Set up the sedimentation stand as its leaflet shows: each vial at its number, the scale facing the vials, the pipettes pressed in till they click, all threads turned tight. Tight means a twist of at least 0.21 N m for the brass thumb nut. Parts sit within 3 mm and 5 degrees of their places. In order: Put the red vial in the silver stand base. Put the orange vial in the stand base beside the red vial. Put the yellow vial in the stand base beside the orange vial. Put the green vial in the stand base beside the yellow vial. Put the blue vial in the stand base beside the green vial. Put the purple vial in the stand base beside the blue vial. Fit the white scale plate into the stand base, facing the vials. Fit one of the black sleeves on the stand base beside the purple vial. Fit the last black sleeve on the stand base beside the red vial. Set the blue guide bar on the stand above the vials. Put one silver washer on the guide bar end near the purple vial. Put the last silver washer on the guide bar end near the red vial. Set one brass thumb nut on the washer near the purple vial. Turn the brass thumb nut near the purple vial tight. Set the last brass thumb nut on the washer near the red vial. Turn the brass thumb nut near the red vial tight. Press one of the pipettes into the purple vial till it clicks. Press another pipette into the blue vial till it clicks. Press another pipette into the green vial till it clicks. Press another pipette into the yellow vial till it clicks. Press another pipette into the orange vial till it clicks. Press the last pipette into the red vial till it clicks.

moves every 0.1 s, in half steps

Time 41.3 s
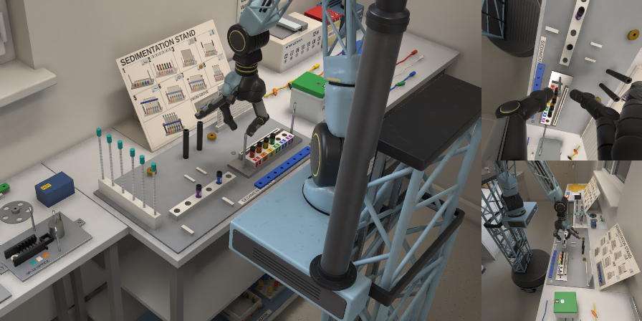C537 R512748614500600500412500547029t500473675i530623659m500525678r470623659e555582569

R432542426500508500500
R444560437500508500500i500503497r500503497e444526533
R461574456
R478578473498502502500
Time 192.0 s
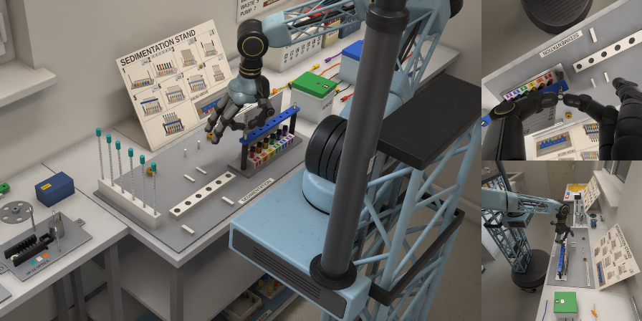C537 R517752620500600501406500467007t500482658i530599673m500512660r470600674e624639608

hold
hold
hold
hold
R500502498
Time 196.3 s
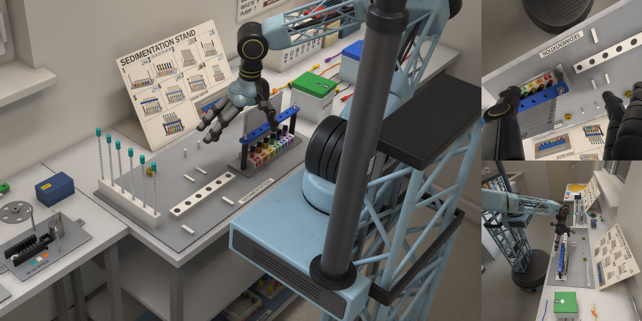C537 R517753620500600501406500466152t500409676i530624657m500590678r470624657e623640609

R498492500t500505500m500495500
R496486500500502500500t500508500m500492500
R494482498t500509499m500490499
R490480499500504500500t500510499m500490499e496494500
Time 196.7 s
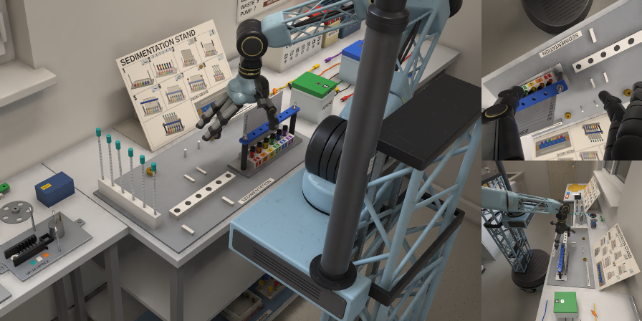C537 R516751619500600501406500467141t500417677i530624657m500581679r470624657e623638608

R482478497500508500500t500508499m500490499
R474478498500512500500t500507500m500490500
R468482496500514500500t500506500m500490500
R466484496500516500500t500507500m500489500
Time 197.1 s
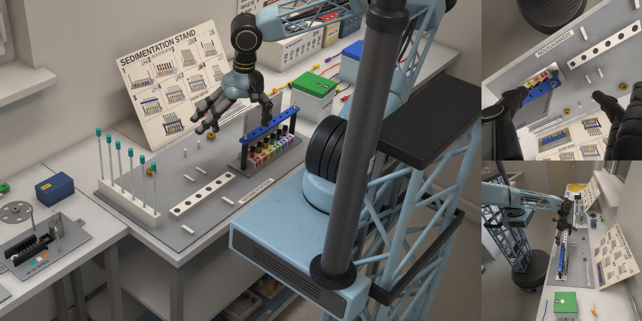C537 R512747619500600501403500474119t500426676i530624657m500568678r470624657e619636609

R462490496498518500500t500507499m500489500
R456496497498520500500t500508499m500489500e459498520
R454504497500520500500t500508500m500489500e455500523
R454508495500520500500t500508500m500489500e453500521
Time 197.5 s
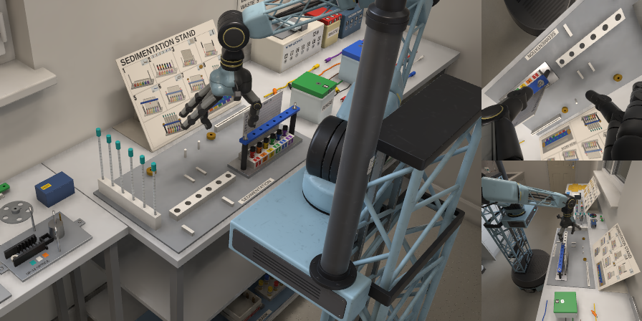C537 R503746618501600500401501487097t500434676i530624657m500555678r470624657e611634613

R454510495500520500500t500509500m500488500e451500521
R454512495500520500500t500509500m500488500
R454516497502520502500t500509500m500488500
R454518497502522502500t500509500m500489500
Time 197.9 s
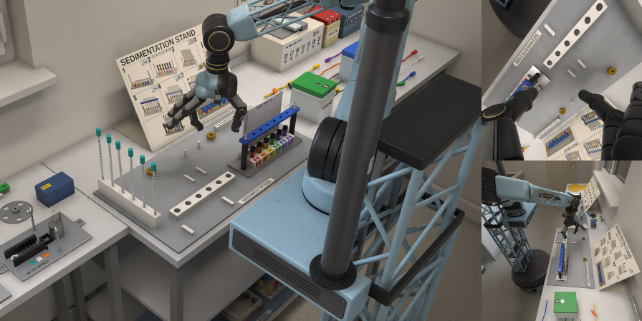C537 R494748617501600500400501502073t500444676i530624657m500541678r470624657e600634617

R454520495500522500500t500509500m500495500e451508521
R454522495500520500500t500510500m500495500e451512521
R454524495500520500500t500511500m500496500e451514521
R456526495500520500500t500512500m500496500
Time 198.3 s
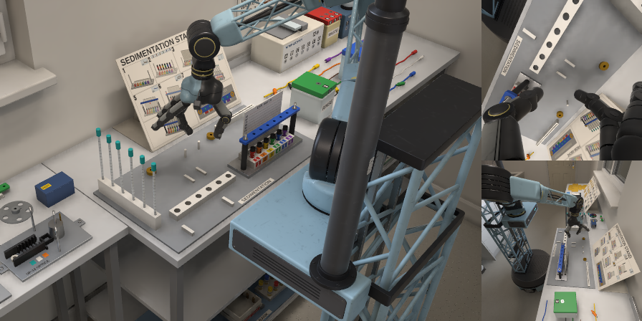C537 R484753616501600500401500517055t500455676i530624657m500533678r470624657e589636621

R454526495500520500500t500512500
R454528497500520502500t500502499i500499501m500495499r500499501
R454528495500522502500t500501500i500500499m500499500r500501500
R456530495500522500500t500502500m500501500e449520517
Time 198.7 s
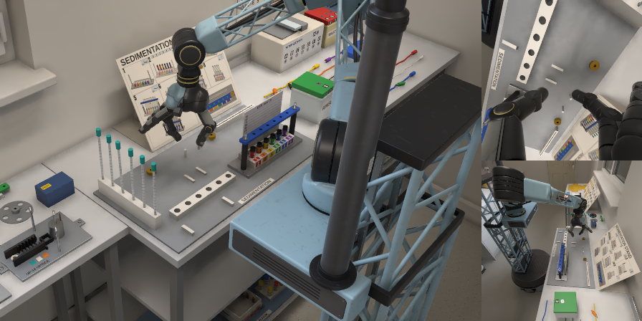C537 R475759615500600500405500532043t500462676i530624658m500529677r470625657e578638624

R454532495502520500500t500501500i500501499m500499500e451522517
R454534495502520502500t500504499i500498502m500494499r500497503
R454532495500520502500t500502500i500501500m500501500r500501499
R454530495500520500500i500501500m500500501
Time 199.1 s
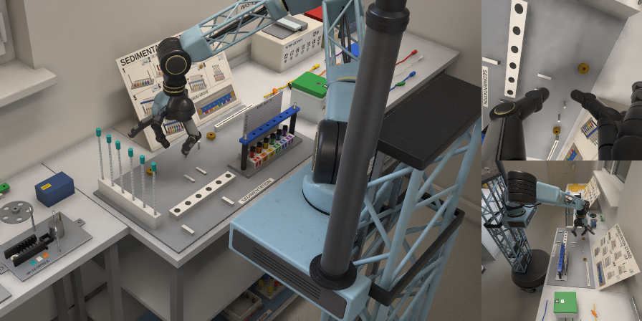C537 R466765614500600500411500545039t500465675i530624658m500527677r470622659e568643627

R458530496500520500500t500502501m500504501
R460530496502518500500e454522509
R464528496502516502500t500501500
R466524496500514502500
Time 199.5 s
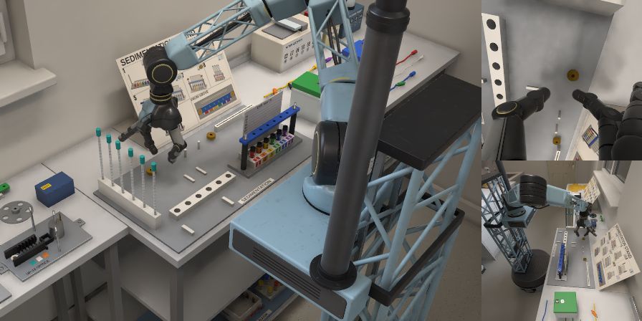C537 R457771613501600500418500557041t500466676i530625657m500531678r470623659e558647628

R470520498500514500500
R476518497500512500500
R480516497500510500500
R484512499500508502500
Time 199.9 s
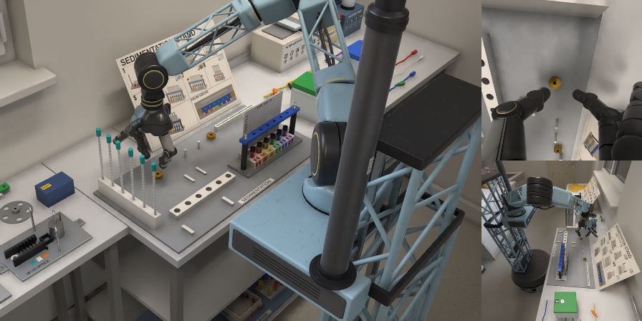C537 R452775613501600500423500564041t500467676i530625657m500531678r470623659e551650629

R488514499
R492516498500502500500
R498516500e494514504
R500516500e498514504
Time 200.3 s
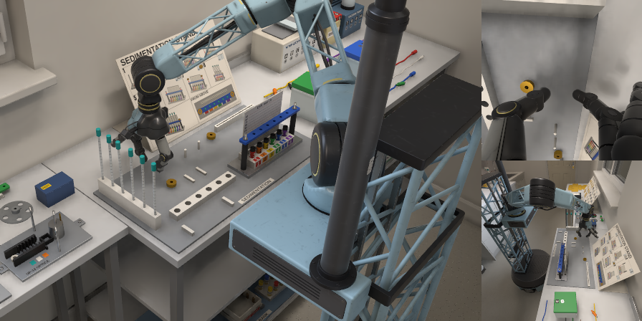C537 R450778613501600500424500565041t500467676i530625657m500531678r470623659e549652629

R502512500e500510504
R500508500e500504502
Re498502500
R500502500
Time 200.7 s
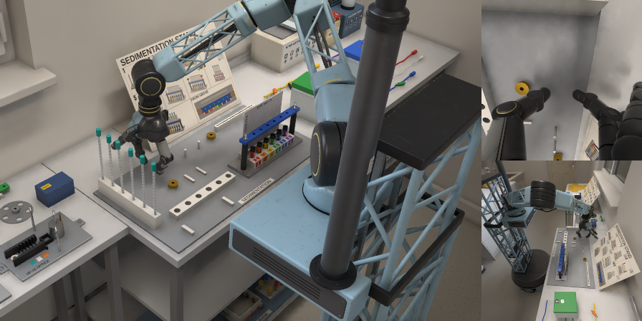C537 R450780613500600500424500565041t500467676i530625657m500531678r470623659e549653630

hold
hold
hold
R510498491500502500500
R521492483500504500500
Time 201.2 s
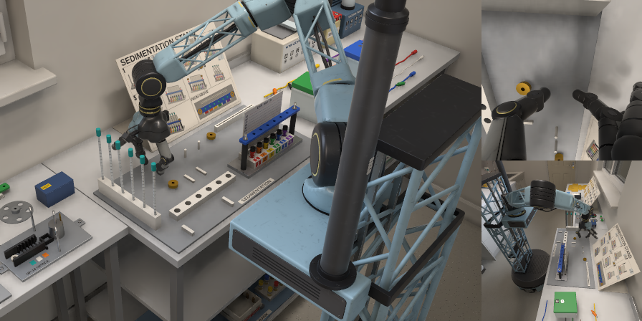C537 R451780612500600500425500566041t500467676i530625657m500531678r470623659e549653630

R540482468500506500500e530472494
R553476455500508500500e540464492
R559478450500508500500e537462488
R554486457500508500500e535470490
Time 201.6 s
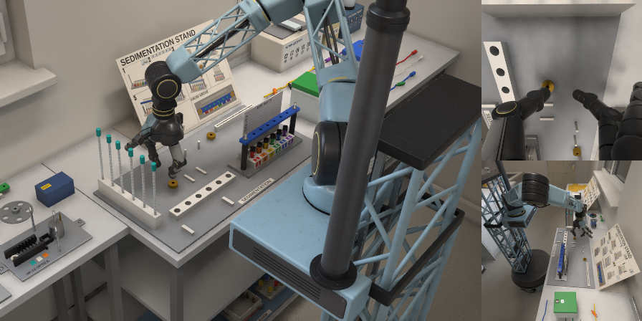C537 R462776603500600501429499570041t500467676i530625657m500531678r470623659e556646628

R540498468500506500500
R527508478
R513520489500502498500
R504526498
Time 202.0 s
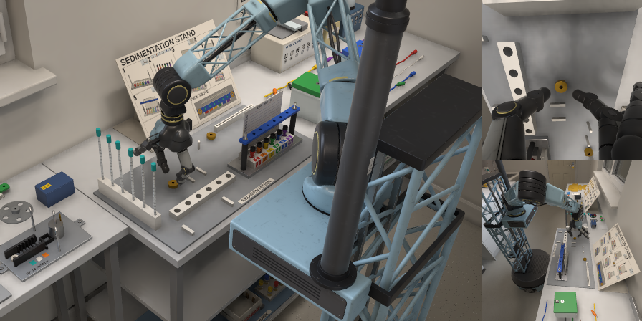C537 R467778599500600501430499572041t500467676i530625657m500531678r470623659e558644627

R500520500
R500510500
hold
hold
hold
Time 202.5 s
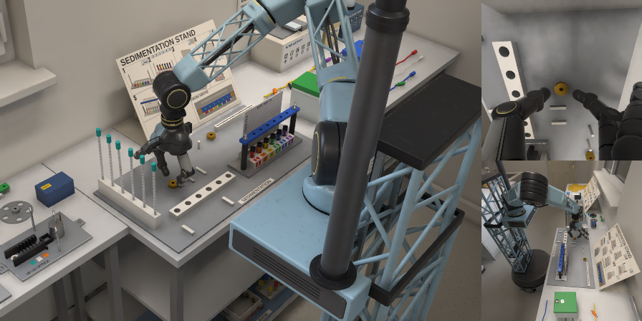C537 R467780599500600501430500572041t500467676i530625657m500531678r470623659e557645628

R500502500m500499500
Rt500503499i500498502m500494498r500500499e504510504
R500506500t500501500i500500499m500498500r500502498
R500506500t500501500i500499500m500498500
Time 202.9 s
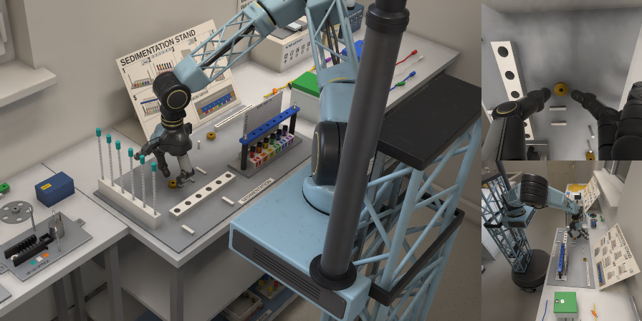C537 R467781599500600501430500572036t500468675i530623659m500528678r470621661e557647628

R500508500t500504499i500498502m500495499r500501499
R500508500t500500501i500503497m500499500r500504496
R500508500t500500501m500502501r500505496
R500508500i500505496m500504501r500505496
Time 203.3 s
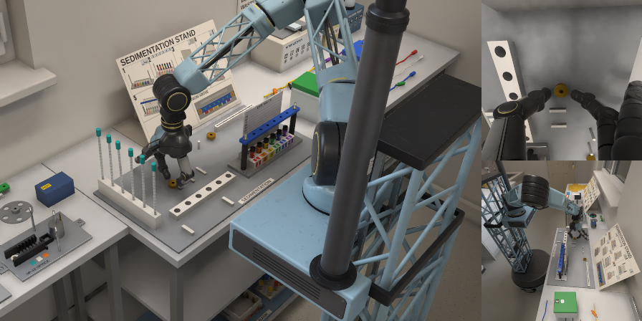C537 R467783599500600501430500572035t500468676i530621661m500527678r470623659e557647628

R498510500i500503497r500504496
R500510500i500504496r500501499
R500510500i500502498r500502498
R500510498
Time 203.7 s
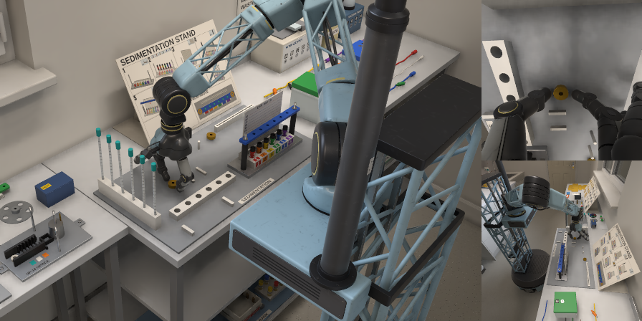C537 R467785599500600501430500572037t500468676i530625657m500529678r470623659e556649629

R500510500
R500510500
R500500500
hold
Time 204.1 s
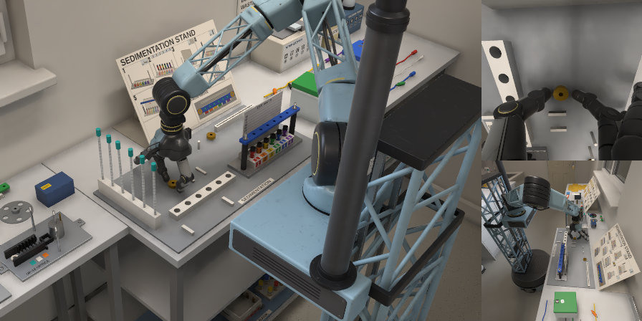C537 R466785599501600500430500572037t500468676i530625656m500529678r470623659e555649629

hold
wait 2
Rt500500499
Rt500504500m500497500r500502498
Rt500506500m500495500
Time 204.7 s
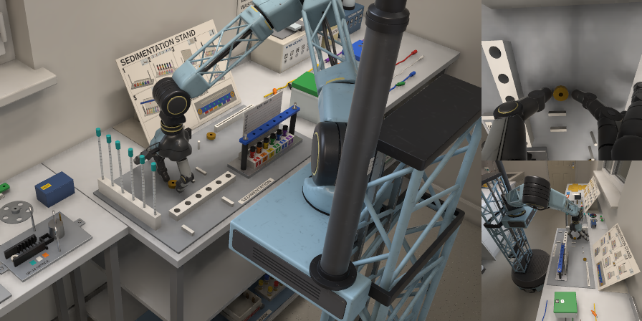C537 R466785599500600501430500572035t500470676i530625656m500528678r470622659e555649629

R500500498t500505500
Rt500506500m500495500
R500500500t500506500m500495500
Rm500495500
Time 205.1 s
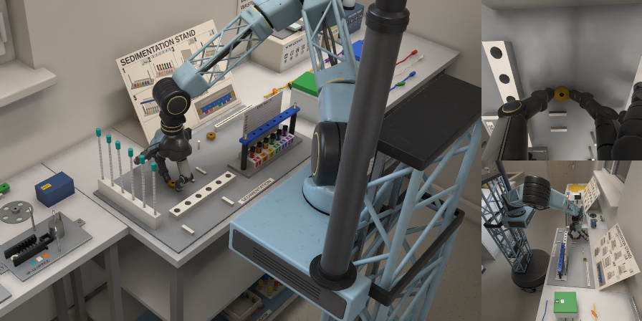C537 R467785599500600501430500572025t500475676i530625656m500523678r470622660e555648629

Rt500502499i500499501m500497499
Rt500506497i500495504m500490496r500500499
Rt500510496i500493506m500484494r500496503
Rt500512496i500493506m500483494r500493506
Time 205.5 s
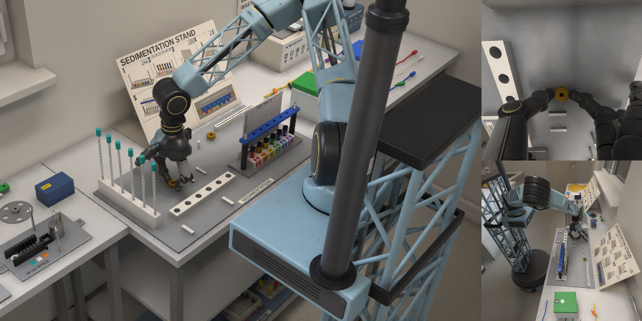C537 R467785599500600501430500572023t500476676i530620661m500522678r470616664e555649629

Rt500512496i500492506m500483494r500494505
Ri500492506r500495503
Ri500492506r500496503
Ri500492505r500498502
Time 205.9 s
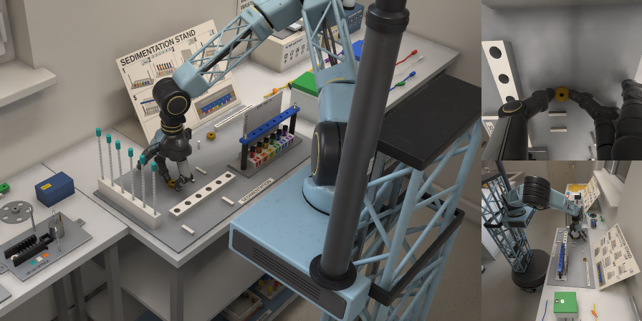C537 R467785599500600501430500572022t500476676i530611668m500522678r470608671e555649629

Ri500492505m500483494
Ri500492505
Ri500492505r500498501
Ri500494503r500496502
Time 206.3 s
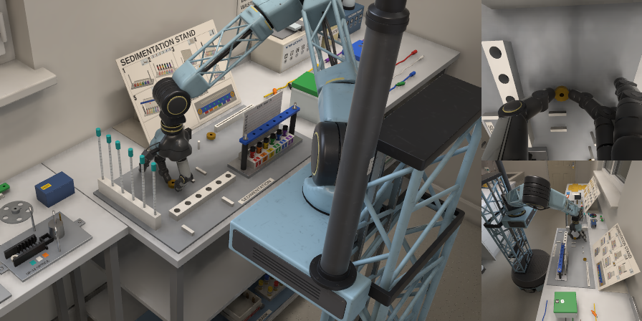C537 R467785599500600501430500572022t500476676i530601674m500522678r470607671e555649629

hold
R500498500r500495502
R500490500i500497501r500495503
R502480500r500494503
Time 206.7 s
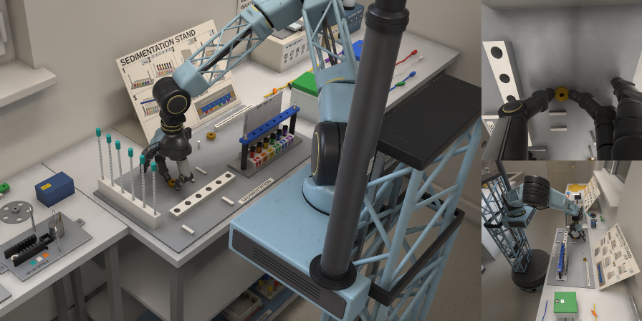C537 R467784599500600501430500572022t500476676i530597675m500522678r470601674e555648629

R507472510
R514470525e534484496
R527462549i500499501r500497501e558482495
R540454568e576476490
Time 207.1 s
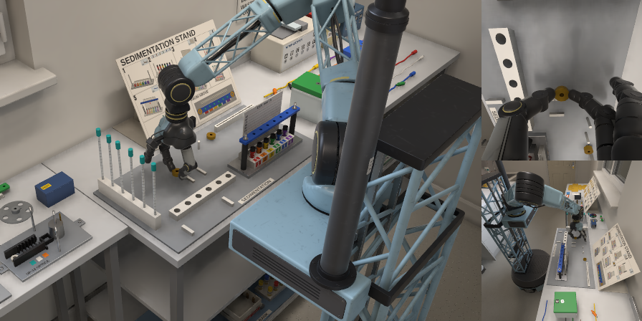C537 R470777606500600501430500572022t500476676i530596676m500522678r470596676e562644627

R553446579e585468483
R557442581e587470481
R559440579
R561438579500500500500
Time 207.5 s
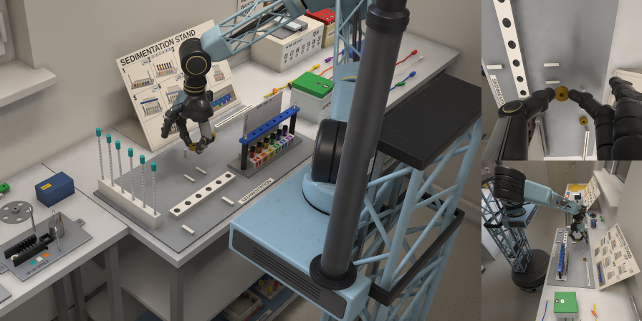C537 R482765622500600501430500572022t500476676i530595677m500522678r470595676e579638624

R564440574e580474471
R568440572e580480471
R572442570e576480467
R574442566500500500500e572476464
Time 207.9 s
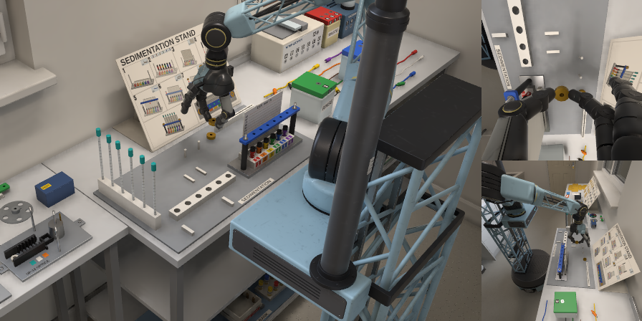C537 R496753637500600501430499572022t500476676i530595677m500522678r470595676e596633617

R578444564e570480464
R582446563e566484464
R586450559e566486462
R589454555e564488460
